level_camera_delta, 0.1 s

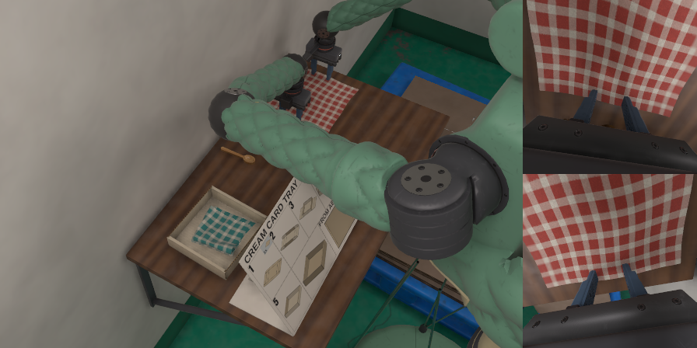R 194 1509 1527, 0 100 0, -87 0 49, 45. L 85 1508 1334, 1 100 -1, 87 -1 -49, 45. Base. Camera 1534, 0 81 59, 100 1 0

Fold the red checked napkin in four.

R500505500500500500500 L500506499500500500500 B500500500
